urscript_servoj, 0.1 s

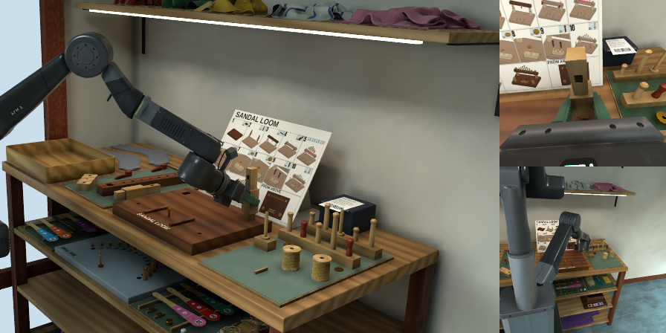R joints 39 63 57 79 33 -99, 727 -401 91, 87 0 -50, 0 -100 0, 33. Torso joints 480. Base. Camera -390 -1562 626, 67 70 -26, 73 -68 5
servoj([0.6809, 1.0988, 0.9866, 1.3857, 0.5832, -1.7343])
rq_move(178)
set_torso([0.480])
set_base([0.000, 0.000, 0.0000])

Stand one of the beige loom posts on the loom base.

servoj([0.6810, 1.1048, 0.9861, 1.3827, 0.5823, -1.7323])
rq_move(252)
set_base([0.000, 0.000, -0.0004])
